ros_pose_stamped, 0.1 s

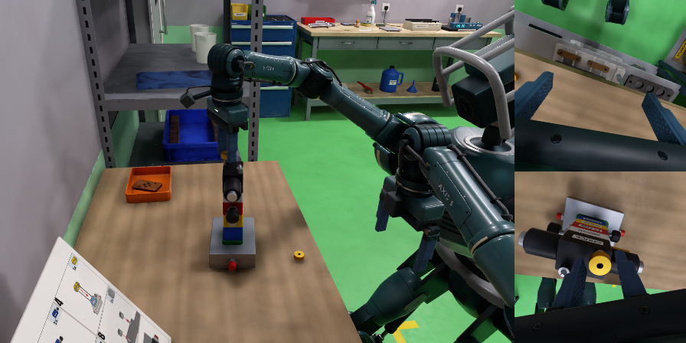R 548 -218 261, 0 0 -100, 22 -97 0, 36. L 290 94 188, 0 0 -100, 0 100 0, 110. Base. Camera 734 556 646, -28 -83 -48, -95 30 3
right_pose: {position: {x: 0.5485, y: -0.2182, z: 0.2612}, orientation: {x: 0.994, y: 0.112, z: 0.000, w: 0.001}}
right_gripper: {position: 0.0362}
left_pose: {position: {x: 0.2897, y: 0.0942, z: 0.1876}, orientation: {x: 0.000, y: -1.000, z: 0.000, w: 0.000}}
left_gripper: {position: 0.1100}
base: {forward: 0.0000, left: 0.0000, turn_left: 0.000}

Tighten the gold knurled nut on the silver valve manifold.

right_pose: {position: {x: 0.5484, y: -0.2182, z: 0.2606}, orientation: {x: 0.938, y: 0.347, z: 0.000, w: 0.001}}
left_pose: {position: {x: 0.2896, y: 0.0941, z: 0.1876}, orientation: {x: 0.000, y: -1.000, z: 0.000, w: 0.000}}
